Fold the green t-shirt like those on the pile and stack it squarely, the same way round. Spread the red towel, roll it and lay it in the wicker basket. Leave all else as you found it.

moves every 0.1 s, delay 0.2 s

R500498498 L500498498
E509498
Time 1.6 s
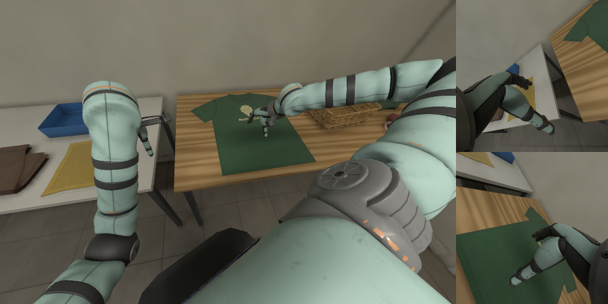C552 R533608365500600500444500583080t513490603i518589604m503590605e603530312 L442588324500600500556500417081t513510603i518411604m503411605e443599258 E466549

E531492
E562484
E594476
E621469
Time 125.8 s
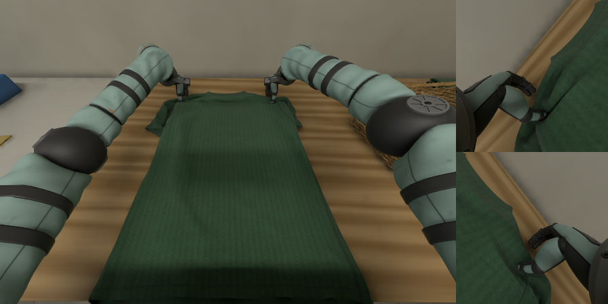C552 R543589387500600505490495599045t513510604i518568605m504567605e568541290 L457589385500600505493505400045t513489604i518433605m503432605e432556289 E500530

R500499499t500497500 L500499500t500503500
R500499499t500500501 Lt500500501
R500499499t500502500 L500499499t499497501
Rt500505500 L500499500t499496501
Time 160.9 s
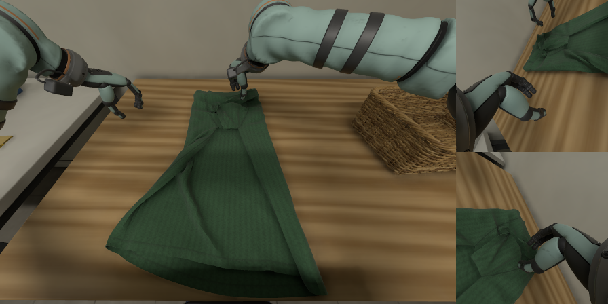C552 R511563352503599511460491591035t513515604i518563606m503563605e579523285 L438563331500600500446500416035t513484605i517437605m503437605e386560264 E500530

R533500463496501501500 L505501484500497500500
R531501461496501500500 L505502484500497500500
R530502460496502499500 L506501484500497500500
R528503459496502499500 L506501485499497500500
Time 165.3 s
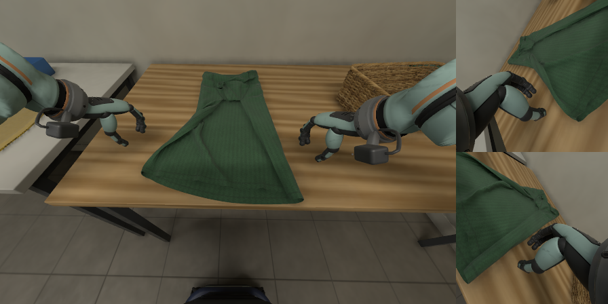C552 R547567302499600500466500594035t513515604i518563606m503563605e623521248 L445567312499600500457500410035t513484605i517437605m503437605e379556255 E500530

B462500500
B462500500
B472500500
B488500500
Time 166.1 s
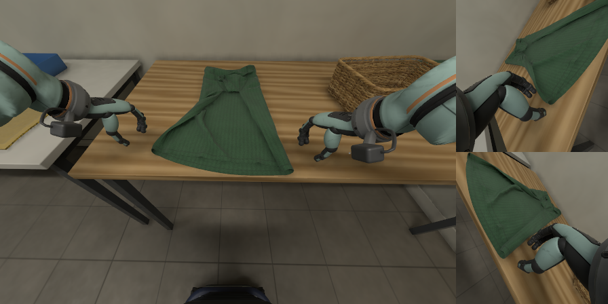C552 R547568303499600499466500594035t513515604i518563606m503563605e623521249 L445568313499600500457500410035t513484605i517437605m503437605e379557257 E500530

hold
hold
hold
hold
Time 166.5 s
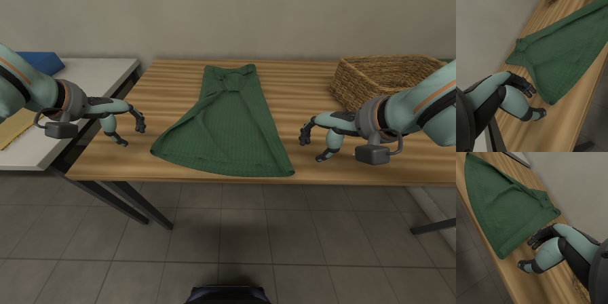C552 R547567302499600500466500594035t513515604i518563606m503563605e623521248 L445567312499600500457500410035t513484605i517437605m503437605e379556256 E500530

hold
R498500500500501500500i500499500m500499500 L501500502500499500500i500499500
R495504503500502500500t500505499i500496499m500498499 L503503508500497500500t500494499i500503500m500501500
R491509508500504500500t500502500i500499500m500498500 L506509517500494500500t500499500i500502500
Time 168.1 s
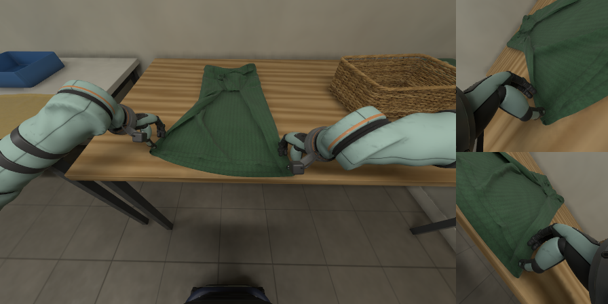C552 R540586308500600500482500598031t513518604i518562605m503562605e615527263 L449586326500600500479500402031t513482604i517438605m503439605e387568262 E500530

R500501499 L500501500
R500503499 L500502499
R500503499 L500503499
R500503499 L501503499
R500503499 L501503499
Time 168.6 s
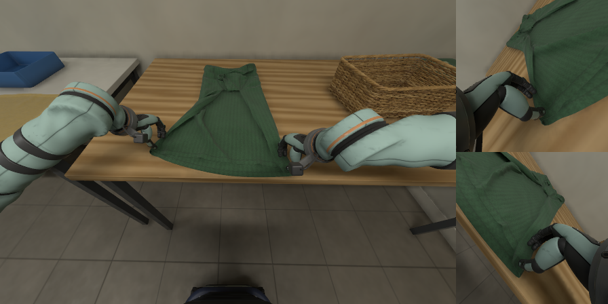C552 R540587309500600500482500598031t513518604i518562605m503562605e615527264 L449587326500600500479500402031t513482604i517438605m503439605e387569262 E500530

R500503499 L500503499
R500504499 L500503499
R500499499 L500498499
Rt500499501i500500501
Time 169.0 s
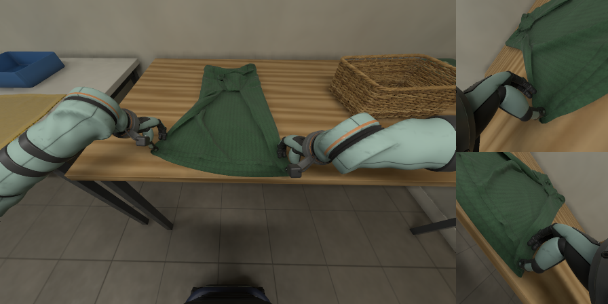C552 R540589309500600500482500598031t513518604i518562605m503562605e614528264 L449589326500600500479500402031t513482604i517438605m503439605e387570262 E500530

hold
hold
Rt500499500 Lt500501501i501501501
hold
Ri501500500m500500501 Lt500501500
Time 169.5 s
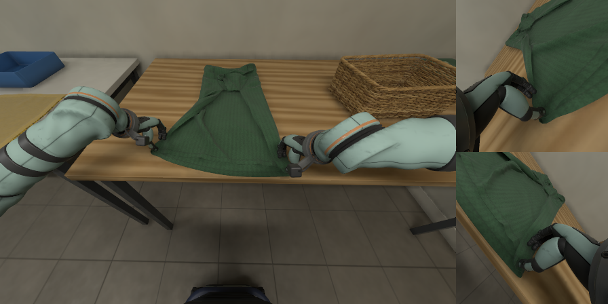C552 R540589309500600500482500598031t513517605i517561606m503562605e615528264 L449589326500600500479500402031t513482604i517438605m503439605e387570262 E500530

hold
L501499499
R500500498 L501500499
Rm500501500 L500501499
L500502499i500499499
R500501499
L500501499i499499499
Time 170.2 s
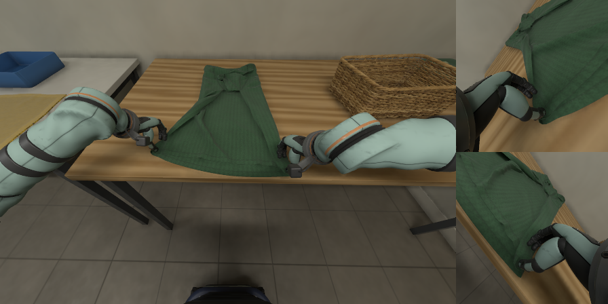C552 R540589309500600500482500598032t513517605i518561606m503562606e615528264 L449589326500600500479500402032t513483604i518439606m503439605e387570262 E500530

Rt499500500i500500499
hold
Li500500501
Ri499500500
Lt500501501
Rt500505500i500497501m500495500 Lt500497500i500503500m500504500
R500501500 L500501500t500496500i500505500
R500501501t500505500i500496500m500495500 L500501502t500495500i500506500m500504500
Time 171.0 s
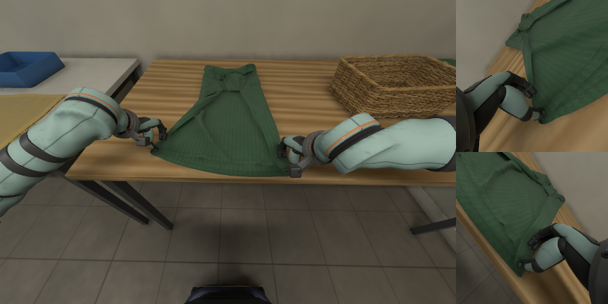C552 R540589309500600500482500598032t512517605i517562605m503562605e614528265 L449589326500600500479500402032t512483604i517438605m503439605e387570262 E500530

R500501502t500505500i500494500m500495500 L501501502i500506500m500504500
R499501502t500505500m500495500 L501501502t500496500i500506500m500504500
R499501502t500505500i500495500m500495500 L500502502t500495500i500506500m500504500
Rt500506500i500494500m500494500 L500502502i500506500m500505500
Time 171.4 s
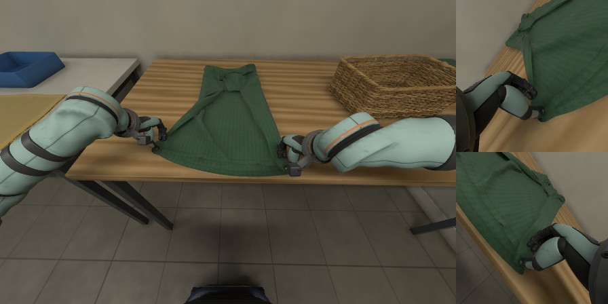C552 R540589310500600500482500598023t512522605i518558605m503557605e614529265 L449589327500600500479500402024t512480604i517443606m503443605e387570262 E500530

R500501501t501507500i500494500m500494500 L500501502t500495500i500507499m500505500
R500501502t501507500i500494500m500494500 L500501502t501495500i500507499m500505500
R500501502t501508499i500493499m500494499 L500502502t500495500i500506500m500505500
R500501502t500509499i500493499m500494499 L500502502t500494500i500505500m500505500
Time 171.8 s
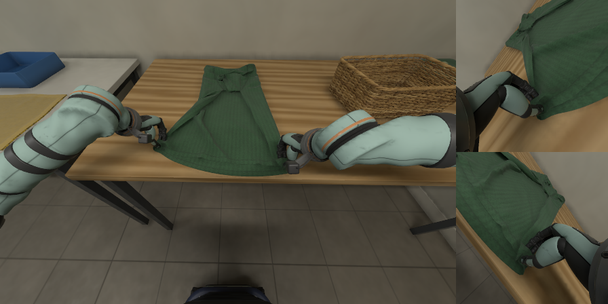C552 R539589311500600500482500598013t512526605i518553606m503551606e614529265 L449589328500600500479500402014t512476605i517450606m503449605e388571263 E500530

R500502502t500509499i500493500m500494500 L500501502t500494499i500506499m500505500
R499501502t500503499i500494500m500494500 L500502503t500493500i500506499m500505500
R499501502i500493498m500494499 L501502503t501493500i500505499m500505500
R500502502t500509497 Lt501497499i500505499m500506500
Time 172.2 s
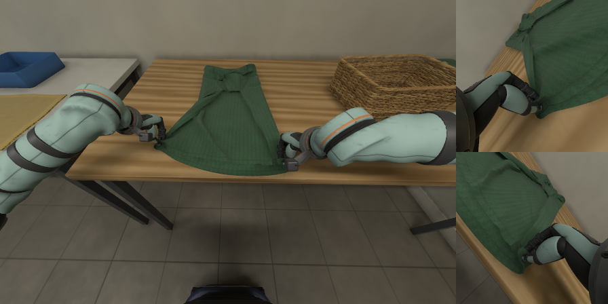C552 R539589312500600500482500598004t513529606i518547606m503546606e613529266 L449589329500600500479500402004t512472605i518456606m503455605e389571264 E500530

Rt502524492i499488495m501494496 L500502501t501490498m500503499
Rt504537483i498482491m501490494 Lt503475491i498513495m501508496
Rt505541477i496478487m501488492 Lt505463482i497520489m501511493
Lt506459477i496523486m501513491
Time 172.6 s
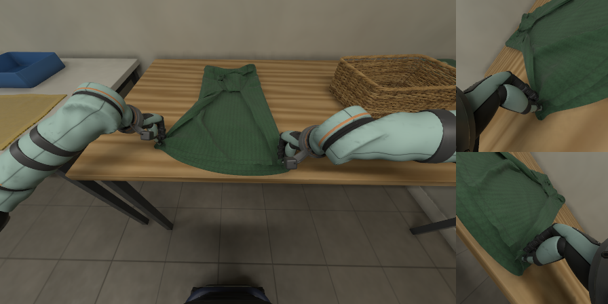C552 R539589313500600500482500598000t513529606i519541605m503543606e613529266 L450589330500600500479500402002t512473606i518459605m503458606e389571265 E500530

hold
R500501500
L500500500m500514492
L500497500
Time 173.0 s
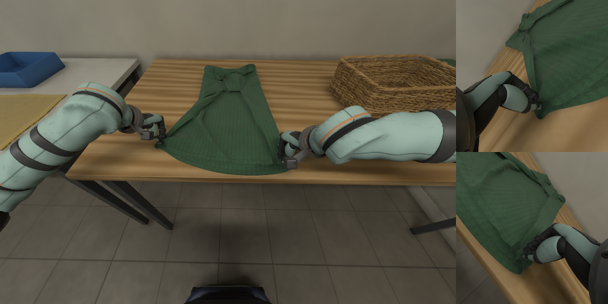C552 R539589313500600500482500598000t513532605i518541605m505543605e613529266 L450589330500600500479500402000t512470606i518459605m504458606e389571264 E500530

R500500500 L501491500500501501500
R500499500 L503485499
R499497499501499500500 L505482497500502500500
R499496499 L507480496
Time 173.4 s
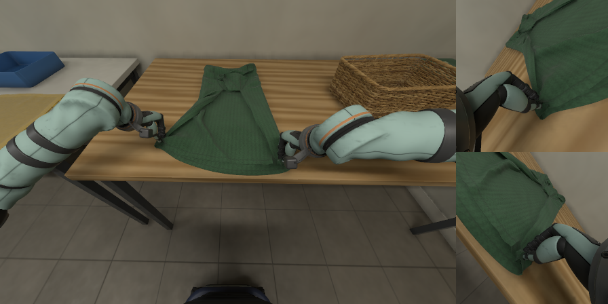C552 R539588312500600500482500598000t513532605i518541605m505543605e613529266 L450587330500600500478500402000t512470605i518459605m504458606e389569265 E500530

R499496499501499500500 L510480495500502500500
R498495499500498501500 L512481494500502500500
R498494499500497501500 L513484493500503500500
R498493498500496500500 L514486492500503500500
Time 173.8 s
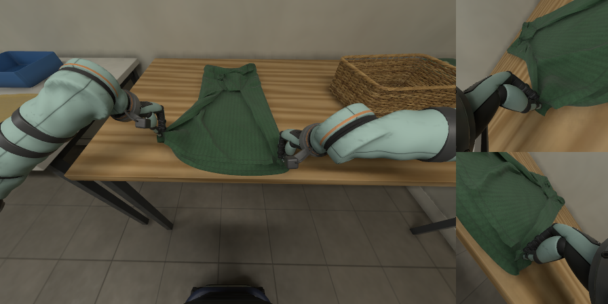C552 R539587312500600501480500598000t513533605i518542605m505542605e613528265 L454579328500600500476500403000t512470605i518459605m504458606e390564267 E500530

R498493498500496500500 L516487491500503499500
R498494498500496500500 L517489490500503499500
R497494498500497500500 L517490489
R497494498500497500500 L517491489500502500500
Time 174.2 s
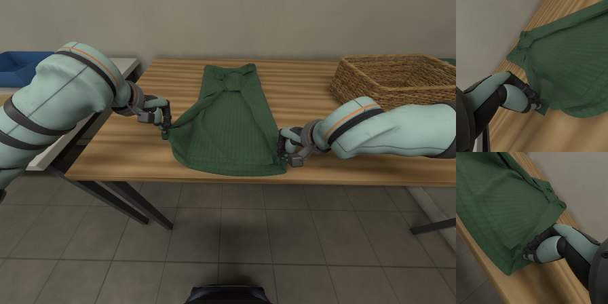C552 R538585312500600500475500597000t513533605i518542605m505542605e614527265 L460573325500600500471500404000t512470605i518459605m504458606e393560271 E500530

R497495498500496500500 L517493489500503500500
R497495498500496500500 L517493489e512499509
R496496497500496500500 L518495489500502500500
R496497497501496501500 L519497488500503500500
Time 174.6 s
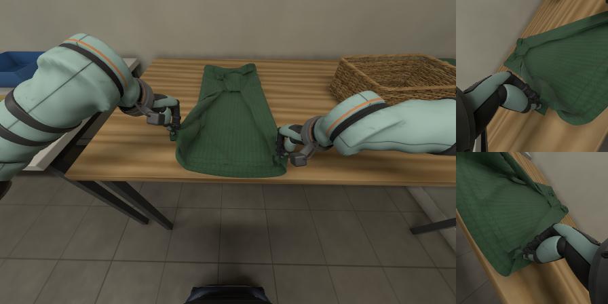C552 R536583312500600500469500595000t513533605i518542605m505542605e614527264 L468570321500600500468500405000t512469605i518459605m504458606e396557274 E500530

R496498497501496502500 L518500488500504500500
R495499496500496502500 L518502489499504499500
R494500496500496502500 L518504490499504499500
R494499496500496502500 L518506490500504500500
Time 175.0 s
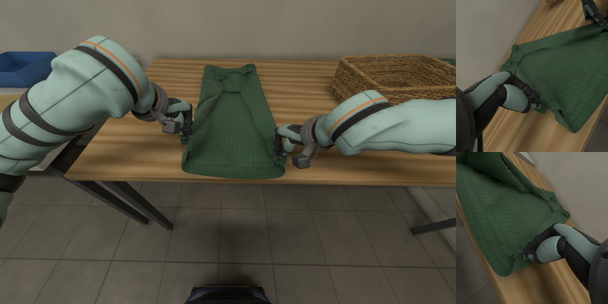C552 R534582311498600501463499593000t512533605i518542605m505542605e614527264 L476570316500600500464500407000t512469605i518459605m504458606e401556277 E500530

R494499496500496502500 L517507490500504500500
R494499495500496502500 L516508490500504500500
R494499494500496502500 L516508490500505500500
R494500494500496502500 L516509489500505499500e512515504
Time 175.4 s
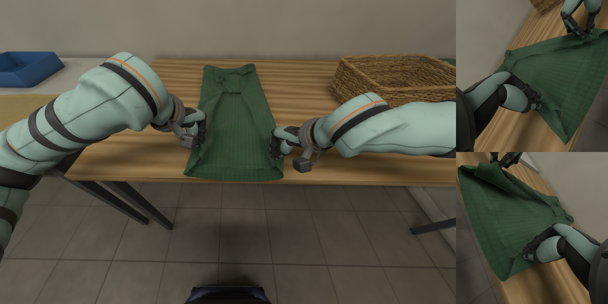C552 R532583309495600500458498591000t512533605i518541605m505542605e614528264 L484573312500600500458500409000t512469605i518459605m504458606e405557280 E500530

R494501494500496502500 L515510489500504499500e511516503
R494501494500497502500 L513511489500503500500e511512502
R494502493501497502500 L513512489500503500500
R494503491501497502500 L512512489500503500500
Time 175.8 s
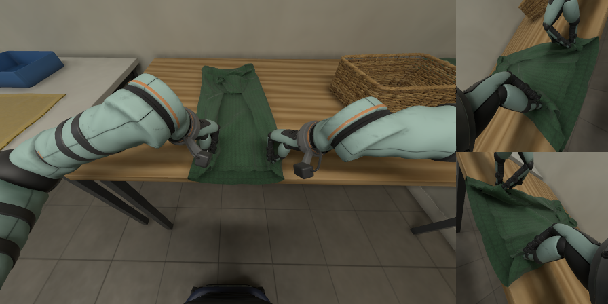C552 R529583307492600500453496588000t512533605i518541605m505542605e614529264 L491578308500600500452500412000t512469605i518459605m504458606e410561282 E500530

R495504491500497502500 L510512491500503500500
R496504493500497501500 L508511492
R497503495 L505508494500502500500
R498502496500499501500 L502504496
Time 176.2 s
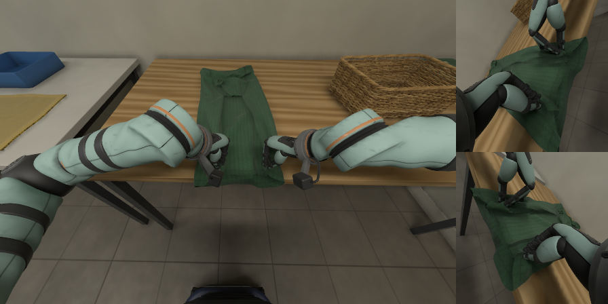C552 R527585304490599500449494586000t512534605i518541605m505542605e615530265 L496584304500600500448500414000t512469605i518459605m504458606e414566283 E500530

R499500497 L500501497
R499499498 L500500498
hold
hold
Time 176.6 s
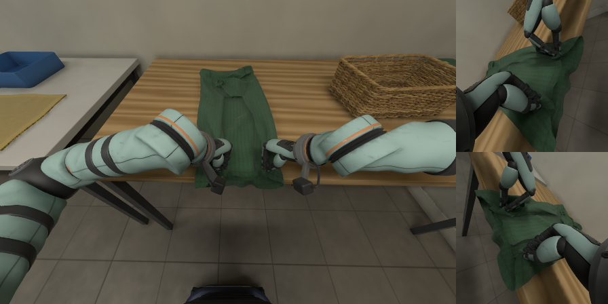C552 R526586303489599500448494585000t512534605i518541605m505542605e615531265 L497587303500600500447500415000t512469605i518459605m504458606e415568282 E500530

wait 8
R500501499 L500501499
R500503499 L500503499
R499503499 L500503499
R499504499 L499503499
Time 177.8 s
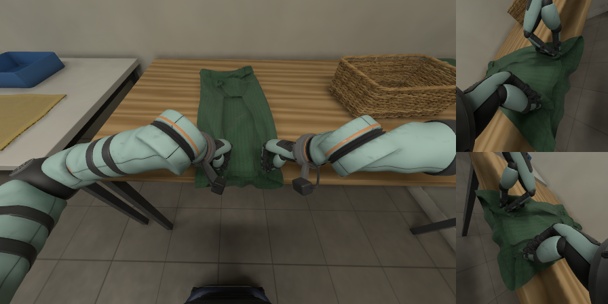C552 R526587303489599500448494585000t512534605i518541605m505542605e615532265 L497587303500600500447500415000t512469605i518459605m504458606e415569282 E500530

R499505499 L499504499
R499498499 L500498499
hold
hold
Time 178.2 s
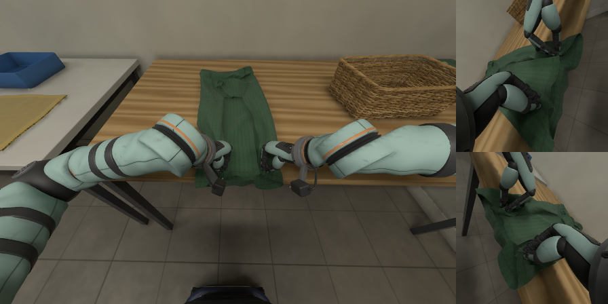C552 R526588303489599501448494585000t512534605i518541605m505542605e615533266 L497588303500600500447500415000t512469605i518459605m504458606e414570282 E500530

R500499499
hold
hold
hold
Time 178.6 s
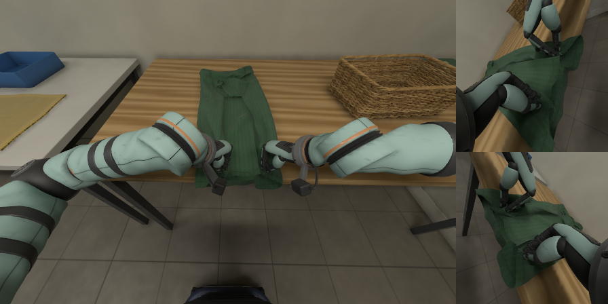C552 R526588303489599500448494585000t512534605i518541605m505542605e615532265 L497588303499600500447500415000t512469605i518459605m504458606e415569282 E500530

L499499499
R500499499 L497500499
R501499499 L494500499
R501499499 L493499499
R501499499 L493500499
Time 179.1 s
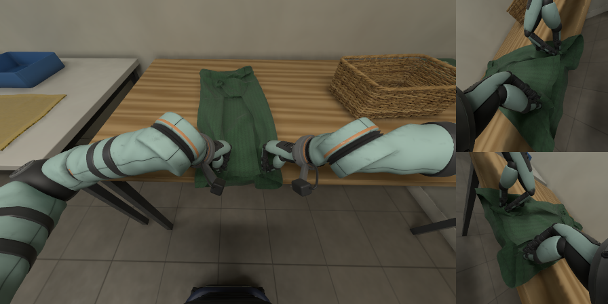C552 R526588303489599500448494585000t512534605i518541605m505542605e615532265 L496588303500600500447500415000t512469605i518459605m504458606e414569282 E500530

R501500499 L493500499
R501500499 L493499499
R502499500 L493499499
R502499500 L493500499
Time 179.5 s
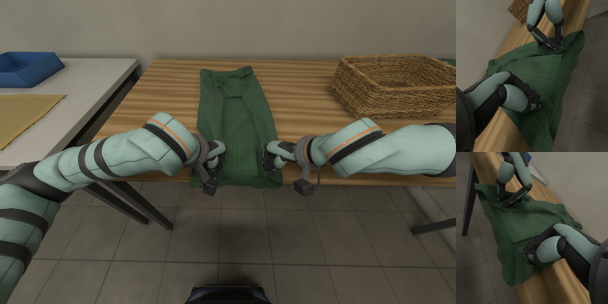C552 R527588303489599500448494585000t512534605i518541605m505542605e615532264 L493588303500600500447500415000t512469605i518459605m504458606e411569281 E500530

R501500499 L493500499
R501500499 L493499499
hold
hold
